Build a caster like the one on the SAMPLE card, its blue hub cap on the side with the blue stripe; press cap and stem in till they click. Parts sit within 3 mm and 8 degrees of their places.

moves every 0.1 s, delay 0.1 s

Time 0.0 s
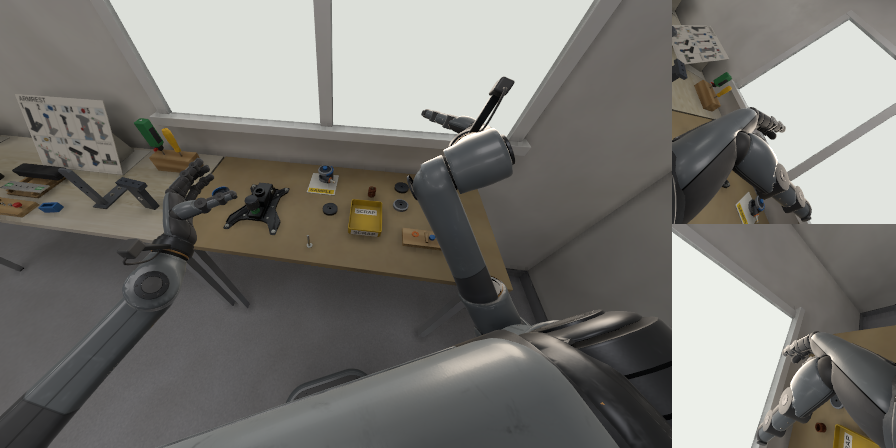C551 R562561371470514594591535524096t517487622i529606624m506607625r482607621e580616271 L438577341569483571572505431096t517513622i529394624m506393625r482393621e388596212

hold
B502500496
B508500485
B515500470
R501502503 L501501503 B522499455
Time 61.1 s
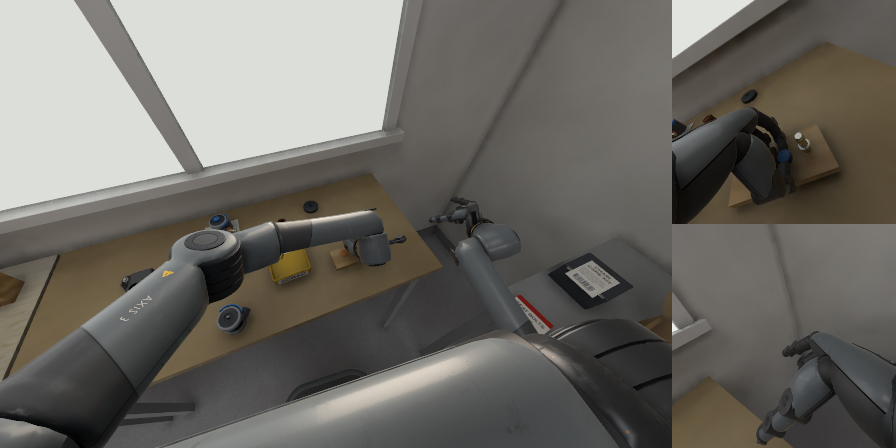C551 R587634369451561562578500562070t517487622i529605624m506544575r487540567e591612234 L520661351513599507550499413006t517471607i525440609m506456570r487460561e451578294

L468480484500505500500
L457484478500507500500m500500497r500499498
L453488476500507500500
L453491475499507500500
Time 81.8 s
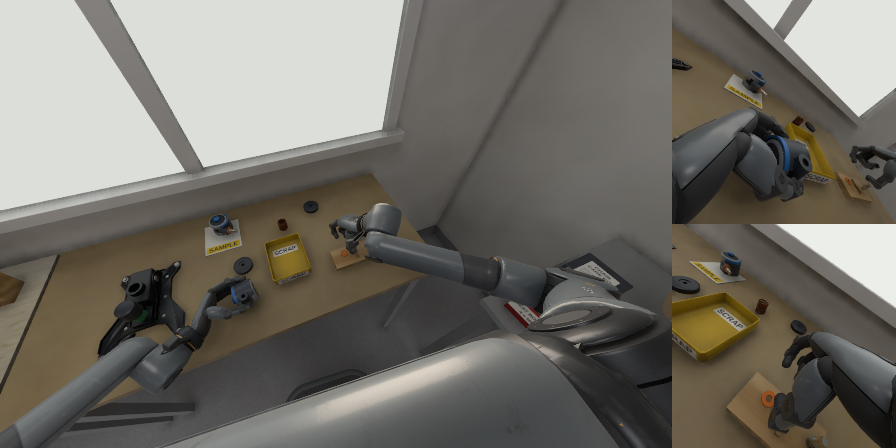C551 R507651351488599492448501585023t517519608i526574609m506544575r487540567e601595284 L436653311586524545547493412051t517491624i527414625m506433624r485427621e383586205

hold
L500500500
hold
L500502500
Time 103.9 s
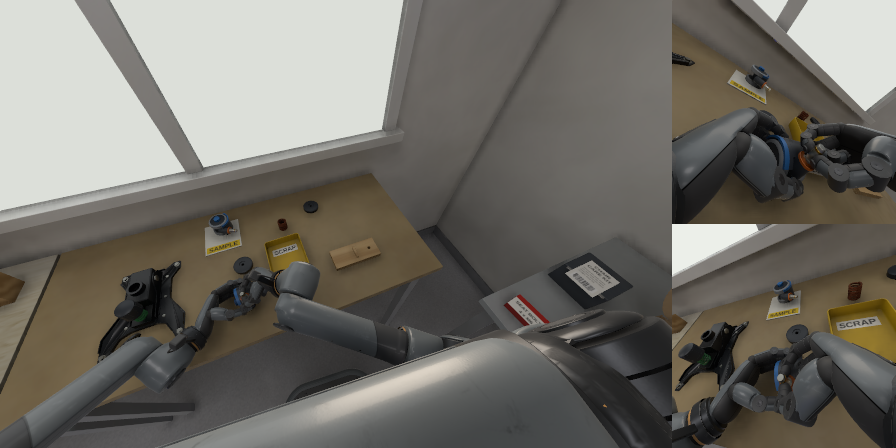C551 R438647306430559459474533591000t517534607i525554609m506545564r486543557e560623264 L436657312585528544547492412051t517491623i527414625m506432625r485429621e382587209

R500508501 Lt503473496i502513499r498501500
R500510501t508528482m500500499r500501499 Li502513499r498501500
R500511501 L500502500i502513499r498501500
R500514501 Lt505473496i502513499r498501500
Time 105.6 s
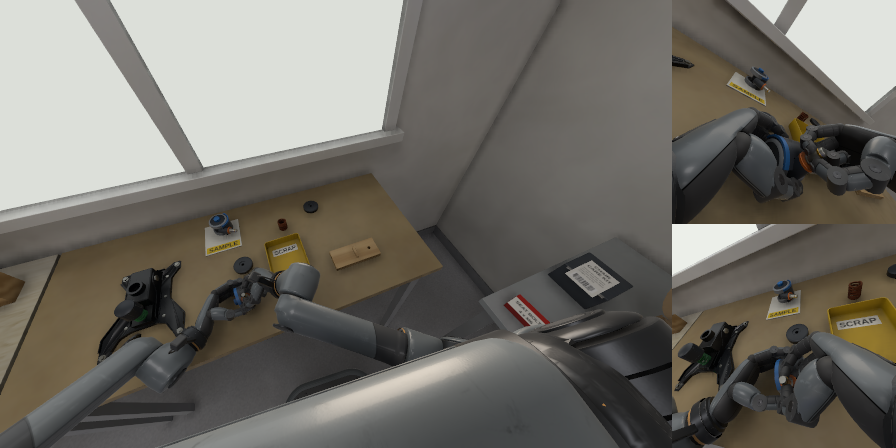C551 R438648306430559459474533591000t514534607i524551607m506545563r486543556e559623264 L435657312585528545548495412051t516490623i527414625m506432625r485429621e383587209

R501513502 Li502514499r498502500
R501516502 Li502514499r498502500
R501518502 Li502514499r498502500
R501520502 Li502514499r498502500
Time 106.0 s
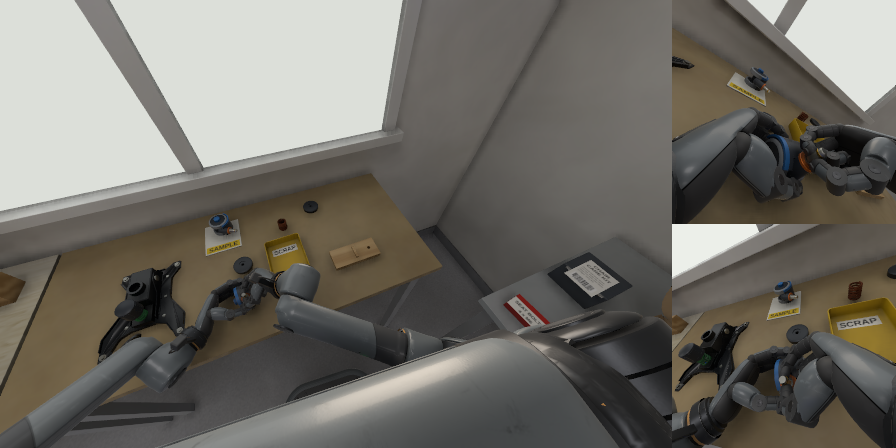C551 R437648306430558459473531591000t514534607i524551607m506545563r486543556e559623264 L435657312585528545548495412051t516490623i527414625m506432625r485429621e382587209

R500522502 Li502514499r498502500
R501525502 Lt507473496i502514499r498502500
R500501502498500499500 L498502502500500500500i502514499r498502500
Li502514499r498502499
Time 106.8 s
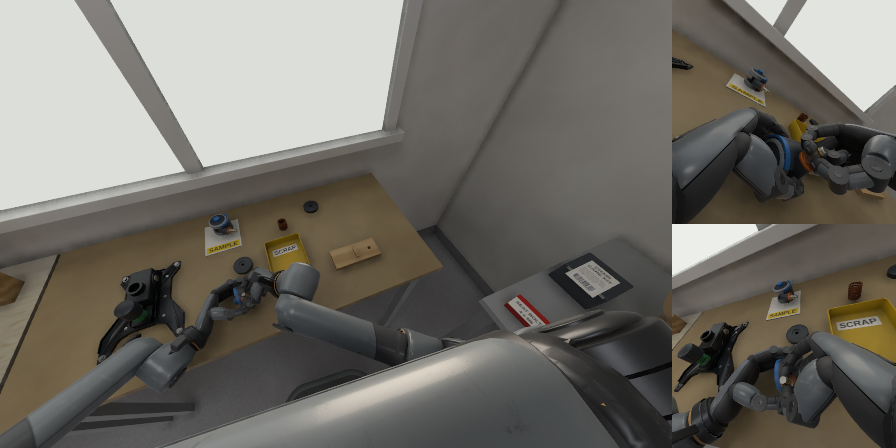C551 R438648306430559459474533591000t513534607i524551607m506545563r486543556e559623263 L435657312585528545548496412051t518490623i527414625m506432625r485430621e383588208

L499501501i502514500r498501500
R501502500500500499500t505515493i499488492 Li502514499r498500500
R501501500t500501500i500499500 Li502514499r498500500
R500499499t500499500i500501500 Li502514499r498500500
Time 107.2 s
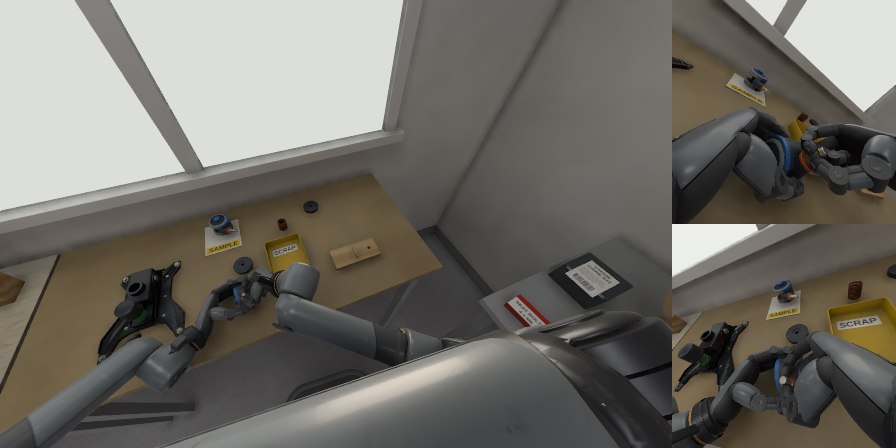C551 R438648306430559459474533591000t513534607i524551608m506545563r486543556e559623263 L435657312585528545548496412051t517491623i527414625m506433625r485430621e383588208

R500498499t500498500 Li502513500m500508498r498500500
R500498498t500497500i500500499 Li502513500r498500500
Rt500497500i500500499 Li502513500r498500500
R500497499502500498500t502494500i501508499m500499504r500498504 Lt503473496i502514499r498500500
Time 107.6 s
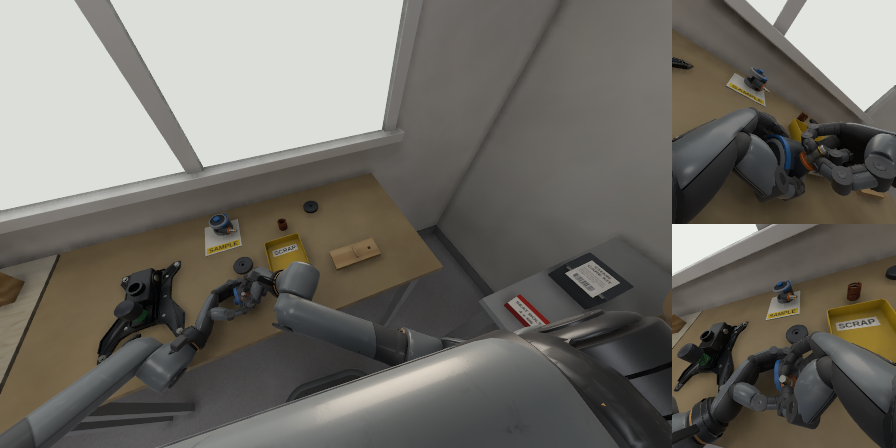C551 R438647305431559459474533591001t513532607i525555609m506545563r486543556e559623263 L435657312585528545548496412051t519491623i527414625m506433625r485429621e383587208

R500492499505500493500t503497500i501510499m500498507r500497506e496498509 Li502514499r498500500
R500488499507501488500t503500500i501509499m500499508r500497507e495496521 L499502500498500499500t502473496i502514499r498500500e497496505
R500488500509502485500i500504500m500500507r500499506e491495526 Li502514499r498500500e496496506
R500490500510502484500t502501501i500500501m500501505r500500504e489493530 L500502499498500499500i502514500r498501500
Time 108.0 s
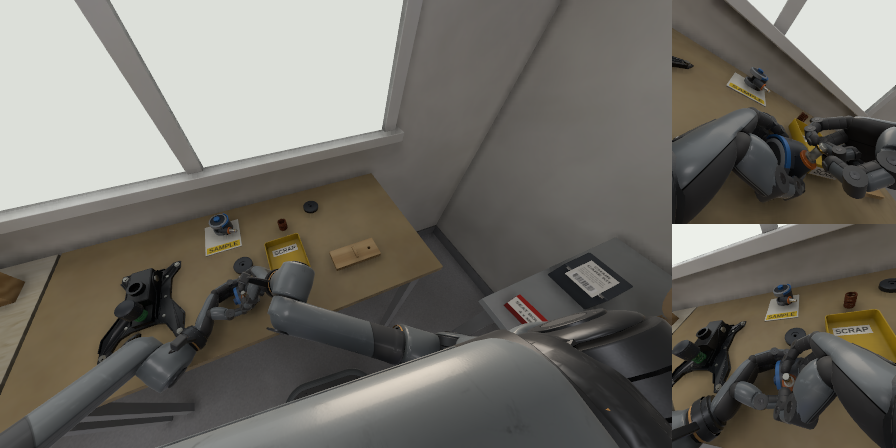C551 R438645305437568463478530593009t515528607i526564608m506543569r487540562e558623267 L435657312585528544548495412051t520490624i527414625m506433625r485429621e382587209

R500490499510502484500i500498501e486491531 L500502499498500499500t501473496i502514500r498500500
R500491499510501484500r500500502e484488533 L501502499498500499500i502514500r498501500e497496505
R500493499510501484500m500500501r500500501e481489527 L501503498498500499500i502514499r498501500e496496506
R500495500510501484500e477491517 L500503499498500499500i502514499r498501500e498497504
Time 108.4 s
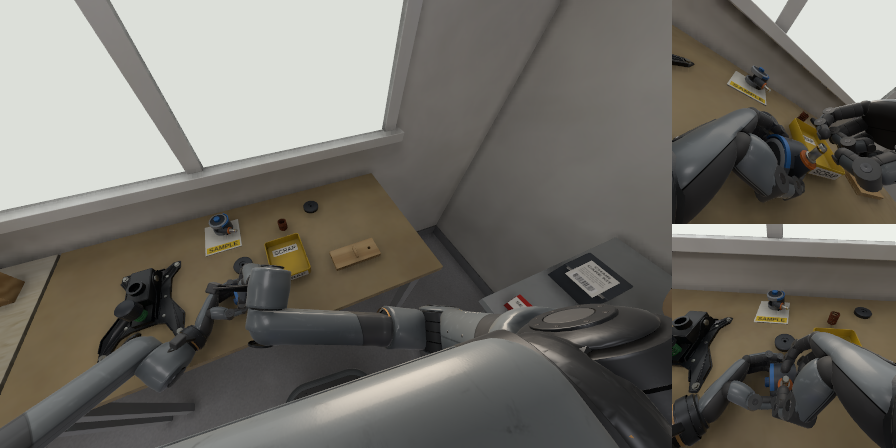C551 R439641305454586477487519597008t517529608i525564609m506544574r487540566e552619280 L435657312585528544548493412051t519490623i527413625m506433625r485429621e381586211

R499497499510502484500e474493510 Li502514499r498501500e499499502
R499499499510502484500 Li502514499r498501500
R499500499509501485500 L501503498t501473496i502514499r498501500
R499499500507501489500 Li502514499r498501500
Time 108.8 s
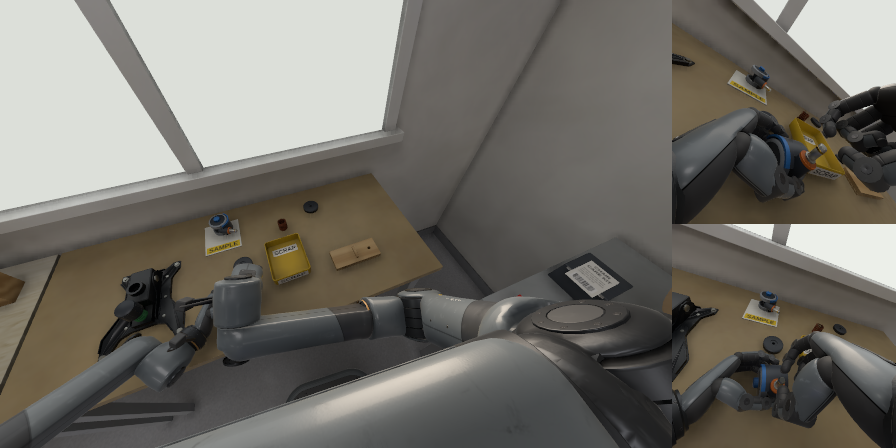C551 R440640306476597492493507600008t517529608i525563609m506544575r487540567e542616286 L435657312585528544547492412051t519490623i527414625m506433625r485429621e381585212

Li502514500r498501500
Li502514500r498501500
Li502514499r498502500
Li502514499r498502500
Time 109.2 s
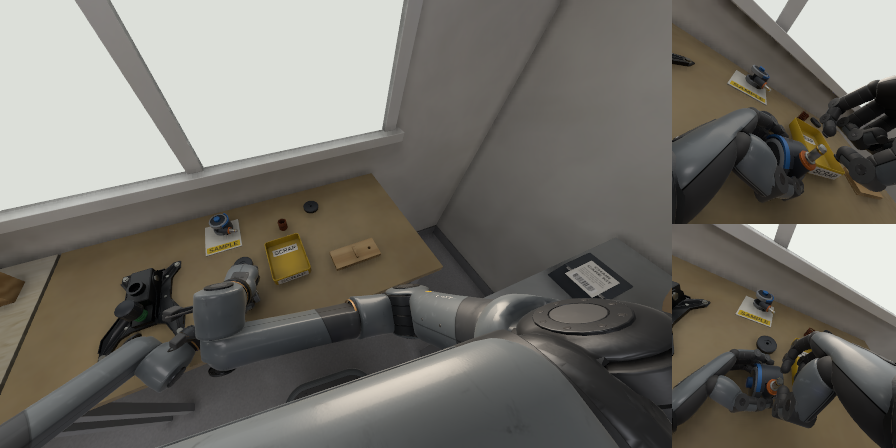C551 R440640306485599498494501600008t517529608i525563609m506544575r487540567e537614287 L435657312585528544547492412051t518490623i527413625m506432625r485428621e381585211

R500501500t500504500i500495500 Li502514499r498502500
R500502501 Li502514499r498502500
R500502502500500499500i500495500 Lt501474496i502514499r498502500
R500502503t500503500i500495500 Li502514499r498502500
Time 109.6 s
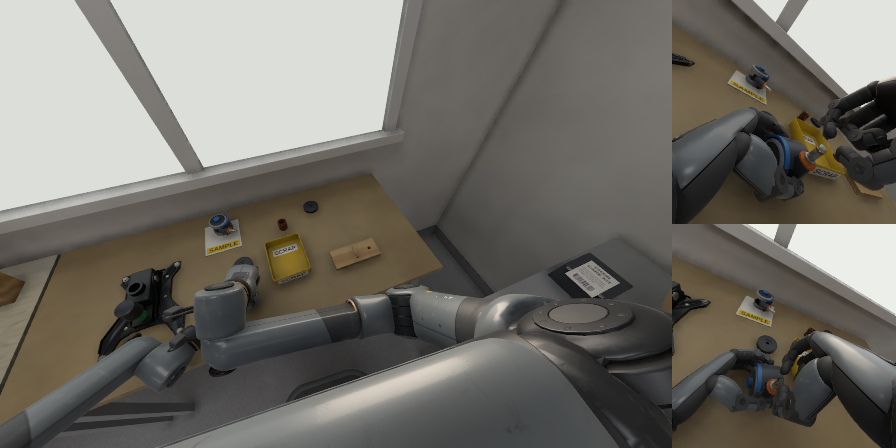C551 R440640306485599498494501600004t517532608i525560609m506544575r487540567e537614287 L435657312585528544547492412051t518490623i527414625m506432625r485428621e381585211

R500502502i500495500 Li502514500r498502500
R500502502t500503500i500495500 Li502514500r498502500
R500502502t500504500i500495500 Li502514499r498502500
Rt500504500 Li502514499r498502500
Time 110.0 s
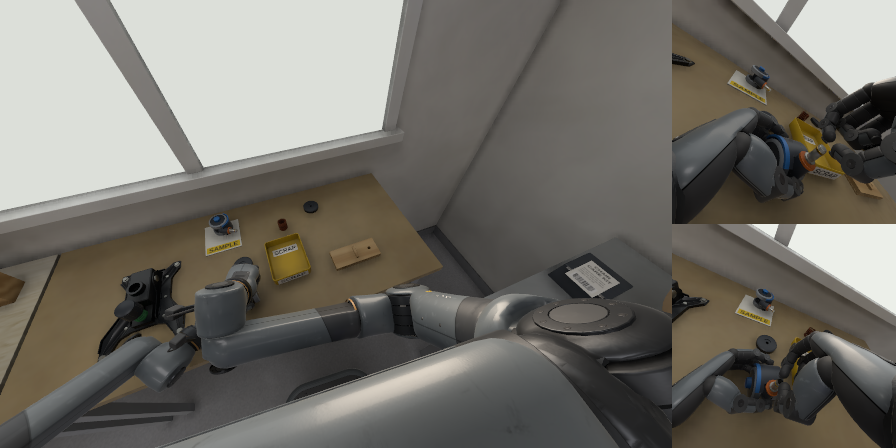C551 R441641307486599498494501600000t517534608i525554609m506544575r487540567e537614287 L435657312585528544547492412051t517490623i527414625m506432625r485428621e381585211

Rt500505500 Li502514499r498502500
Rt500505500i500499500 Li502514499r498502500
Rt500502498i500497498 Li502514499r498502500
R500501500t502512493i499488492m500500498r500500498 Li502514499r498502500
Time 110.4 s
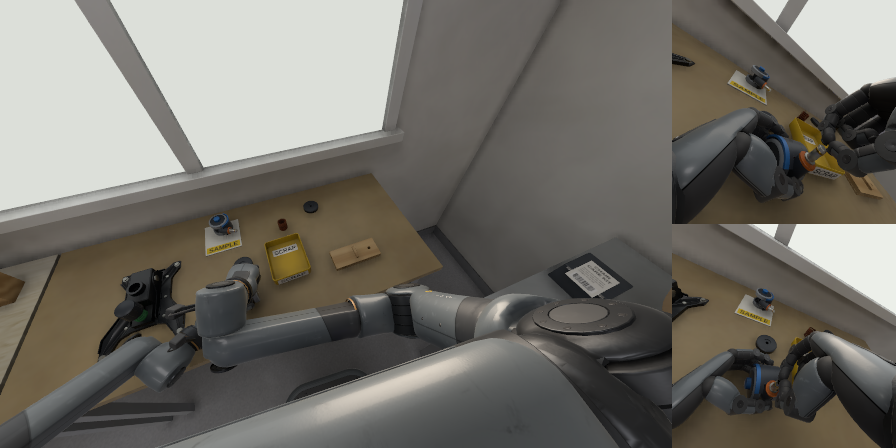C551 R441641307486599498494501600000t517539609i524551609m506544575r487540567e537614287 L435657312585528544547492412051t517490623i527414625m506432625r485428621e381585211

R500504500t501508494i499491494m500500497r500500497 Li502514500r498502500
R500506500t501503498i500497498r500500497 Li502514500r498502500
R500506500t501500500i500499500m500500497r500500497 Li502514500r498502500
R500506500t502505498i500496497m500500497r500500497 Li502514499m500509497r498502500
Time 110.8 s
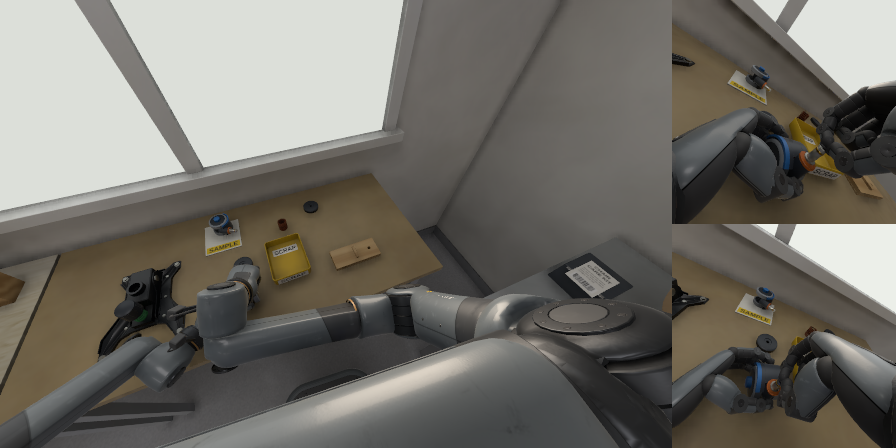C551 R440643307486599498494501600000t516541606i524549608m506544572r487540564e538614287 L435657312585528544547492412051t517490623i527414625m506432625r485428621e381585211

R500507500t504515492i499486490m500500497 Lt503474496i502514499r498502500
R501509501t506524484i499479482m500500497r500501498 Li502514499r498502500
R501511501t506525484i498478481m500500497r500501497 Lt504474496i502514499r498502500
R500512500t507523485m500500497 Li502513499r498502500
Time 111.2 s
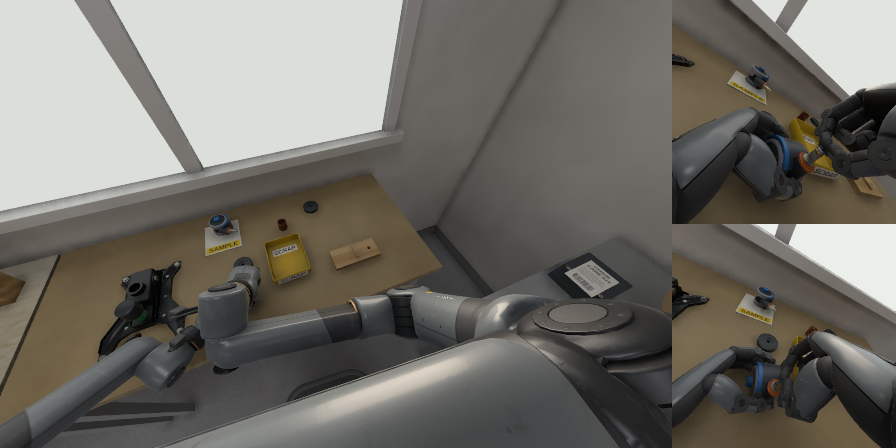C551 R440643307485599499494501600000t516542605i524548607m506544569r487540561e538615287 L435657312585528544547493412051t515490623i527414625m506432625r485428621e381585212

R500512500t505504500i500497499m500500497r500501498 Lt506473496i502513500m500509498r498502500
R501512501t503490508i501512509m500500501r500500502 Li502513500r498502500
R501514501t504492508i501510508m500499504r500499504 Li502513500r498502500
R502517501t504493507m500500506r500499505 Li502514499r498502499
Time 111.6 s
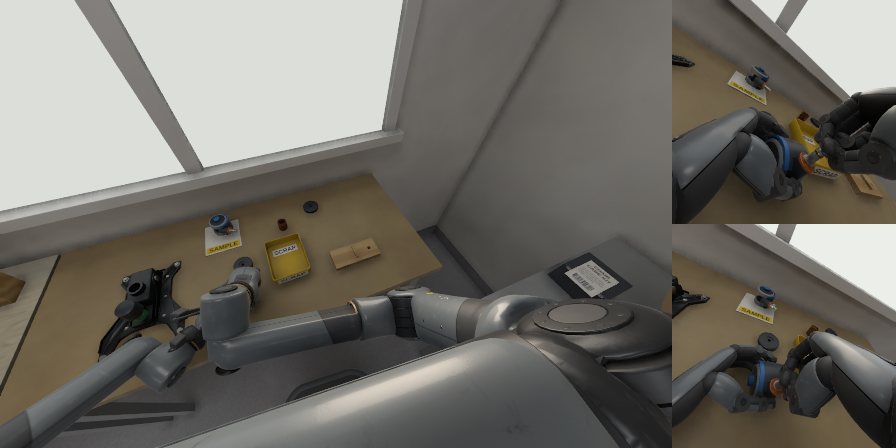C551 R440645307485599499494500600000t514550600i523541602m506544566r487542559e538615287 L435657312585528544548493412051t515490623i527414625m506432625r485428621e381585212

R501519501t504494506m500500505 Li502514499r498503499
R501521502r500500502 L500503500t507474496i502514499r498503499
R499501503499500499500t504495506 L499501502500500500500i502514499r498502500
R500501503t504496506i500505505 Li502514499r498502500
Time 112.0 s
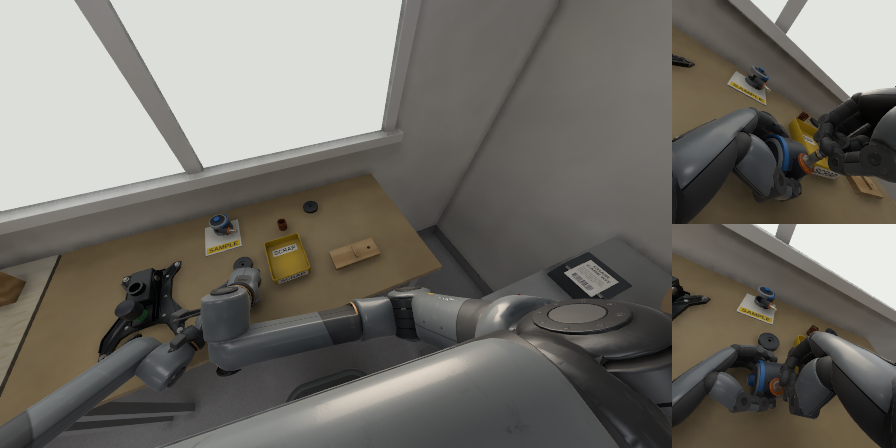C551 R440645307484599499494500600000t514550600i524541602m506543570r487541564e538615287 L435657313585528544548494412051t515490623i527414625m506431625r485428621e380585212

Rt503492506i500508505r500500501 Lt506473496i502513500r498501500
Rt503493505m500500502r500500502 L499500500498500499500i502513500r497499500
Li502513500r497499500
Rm500500503 Li502514500r498501500
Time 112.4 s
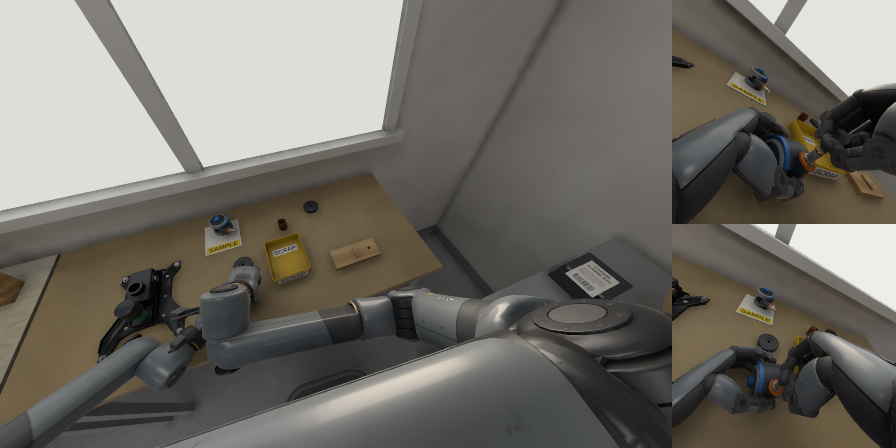C551 R440644307484599499494500600000t514549603i524543605m506544572r487540565e538615286 L435657312585528544547494412051t517490623i527414625m506432625r485429621e381585211

R501501501499500499500t502492506i501508505r500500501 Li502514499r498501500
R501493501t500482509i502518509 Li502514499r498501500
R505484502500501502500t501469512i503532512 Li502513499r498500500e498497504
R515475504501503508500t500464511i503534510 L500501500t502473496i502514500r497499500
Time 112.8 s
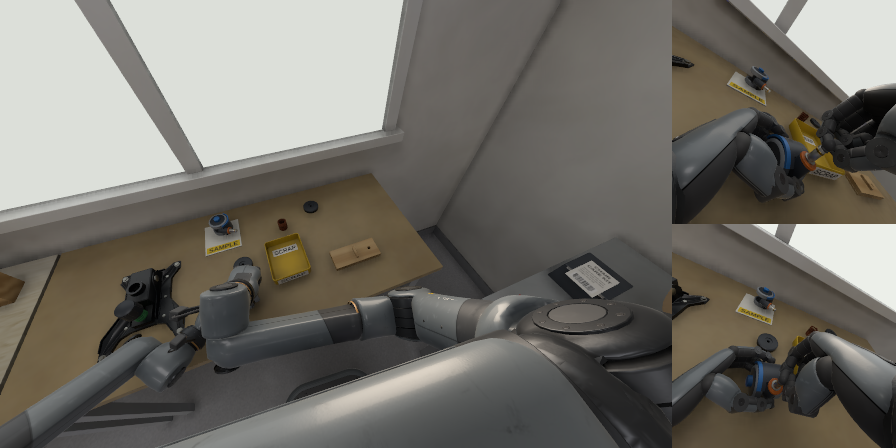C551 R441643307485599498494501600000t514549604i524546607m506543574r487540566e538615286 L435657312585528544547494412051t519490623i527414625m506433625r485430621e381585211

R528474508501505513500t504475505i502525504 L500499500499500502500i502514500r497499500
R539479513501506515500t503485501e549505497 L500495500497501507500i502514500r497499500
R545486517501506515500e558502494 L501491500495502511500t501473496i503514499r498500500
R545490521501505514500e560498490 L502490501494502514500i503514499r498501500
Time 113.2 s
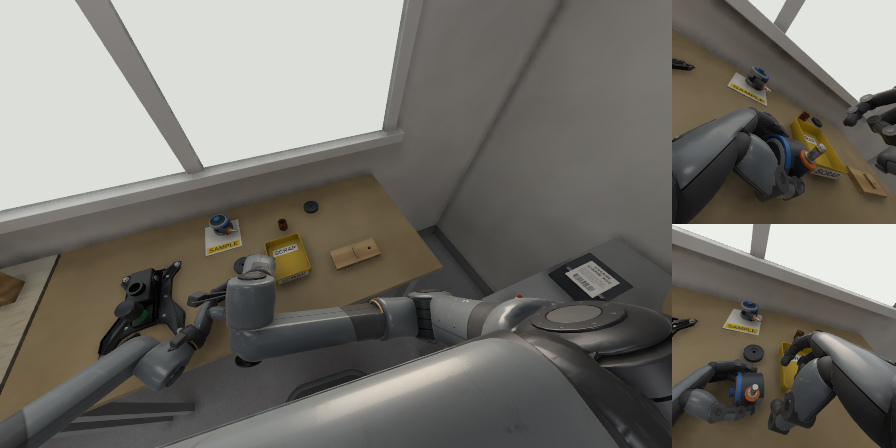C551 R451633310469595501500499600034t517513615i527582617m506544575r487540566e552617285 L435657312584533543547494412051t519490624i527414625m506433625r485429621e380583212

R540493526502505513500e554494489 L502491501493502517500i503514499r498501500
R532494534502505512500e544491493 L502492501492502518500i503514499r498501500
R529495538501504511500e538489494 L503493501492503518500i503514499r498501500
R533495534501504512500e540487487 L503494502493503517500i503514500r498501500
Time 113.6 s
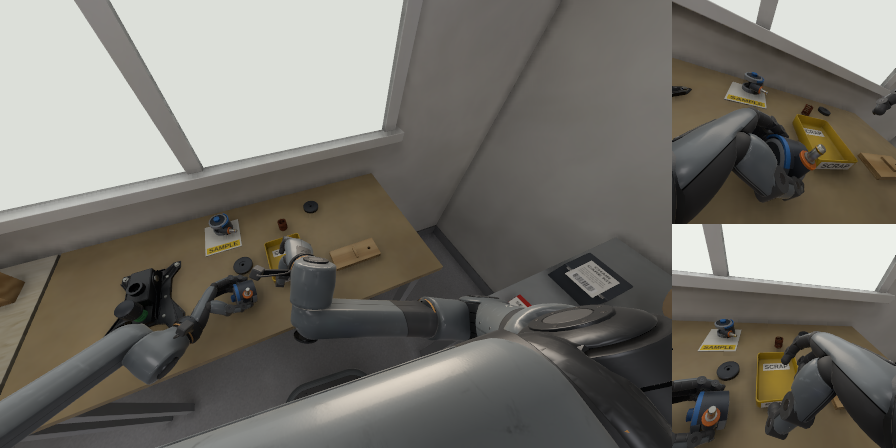C551 R467629322451587506508498600038t517509615i527584617m506544575r487540566e575615281 L435654312575556536546496411051t518490623i527414625m506433625r485429621e377577210

R540496523501505513500e545485476 L504494502493503517500t501473496i503514500r498501500
R547495509502506514500e549482464 L505494501493502518500i503514500r498501500e503507498
R549494498502506514500e549479455 L505493501493502518500i503514499r498502500e503510501
R546495491502505513500e543475450 L505495501493502518500i503514499r498502500e502509508
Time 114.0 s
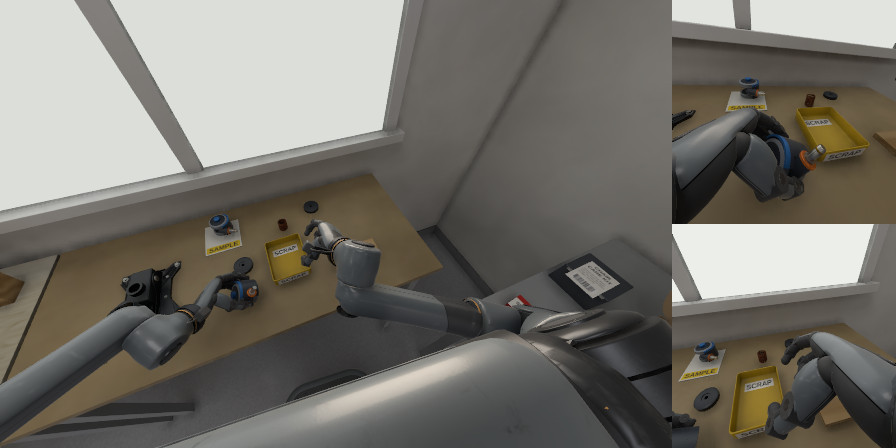C551 R484626332436576510515499599038t517509615i527584617m506544575r487540567e594608271 L436652312558577525543497410051t518490623i527414625m506433625r485429621e378577209

R539496489501504511500e534475452 L505497503493503518500i503514499r498501500e501509514
R529498491501503508500e522480462 L504500503492503518500i503514499r498500500
R518499494501502505500e512488475 L504502503492502517500i503514499r497500500
R508499497500501502500e504495488 L503502502493502517500i503514499r498501500e502510524
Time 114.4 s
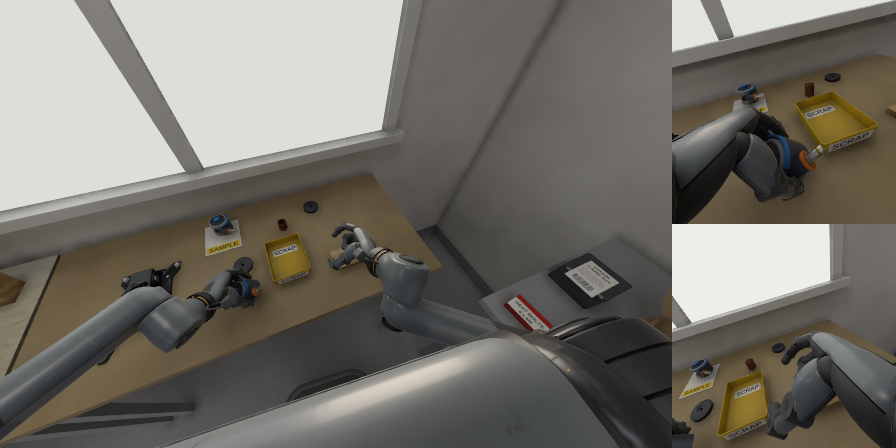C551 R500624329425564516521500598038t517509615i527584617m506544575r487540567e609598252 L438652313536592514540498408051t518490623i527414625m506433625r485429621e379582214

L503503501493503518500i503514500r498502500
L503503501492503518500i503514500r498502500
L504504500492502518500i503514500r498501500
L504504500493502518500t501474496i503514499r497500500
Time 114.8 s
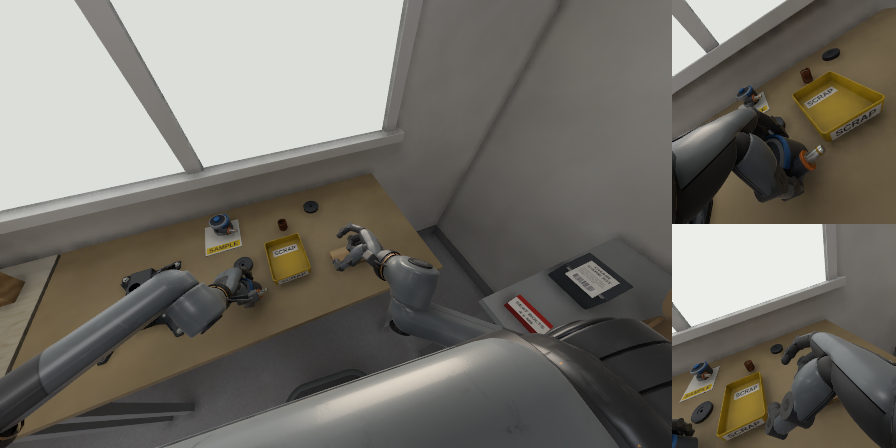C551 R502623328424563517522501598038t517509615i527584617m506544575r487540567e610596249 L438653313511599502537498407051t518490623i527414625m506433625r485429621e381587224

L504504501493503517500i503514499r497500500e508507533
L504504501492503516500i503514499r497500500e503494543
L502503500494502513500i503513499r498501500e502489540
L500501500497501507500i503513499r498502499
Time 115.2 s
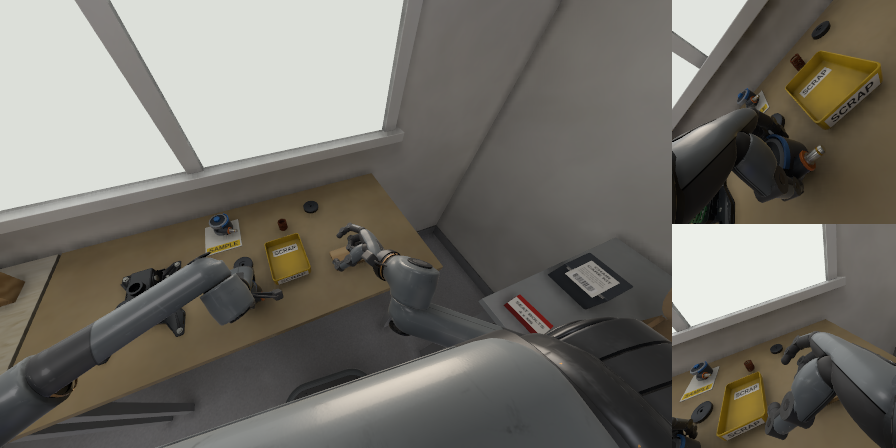C551 R502623328424563517522501598038t517509615i527584617m506544575r487540567e610596249 L439655313485599492533497406051t518490623i527414625m506433625r485428621e384589239

L500500500499500502500i503514500r498502499
Li503514500r498501500
R500500499 Li503514500r498501500
Li503514499r498501500
